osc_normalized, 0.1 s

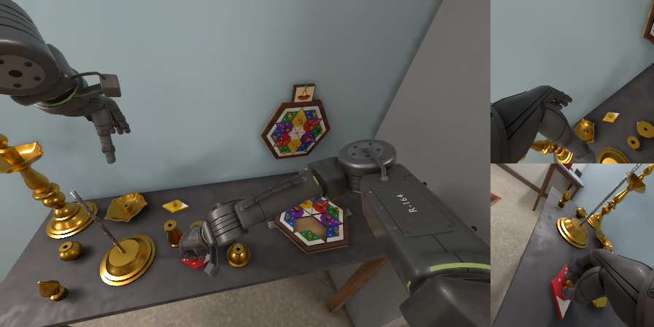R 407 47 27, 0 0 -100, 50 87 0, 11, tips 13 28 104, 20 51 105, 5 52 105, -8 34 55, -18 33 50. L 503 140 343, 0 0 -100, -100 1 0, 81, tips 13 10 103, 18 -89 104, 3 -90 105, -11 -90 102, -24 -88 86. Base. Camera 142 -24 554, 74 -18 -65, -23 -97 0

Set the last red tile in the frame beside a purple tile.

[0.000, 0.000, 0.000, 0.000, 0.000, 0.000, 0.86, 0.000, 0.000, 0.000, 0.000, -0.010, 0.000, 0.000, -0.015, 0.000, 0.000, 0.000, 0.000, 0.000, 0.000, 0.000, 0.000, 0.000, 0.000, 0.000, 0.000, 0.000, -1.00, 0.000, 0.000, 0.000, 0.000, 0.000, 0.000, 0.000, 0.000, 0.000, 0.000, 0.000, 0.000, 0.000, 0.000, 0.000, 0.000, 0.000, 0.000]
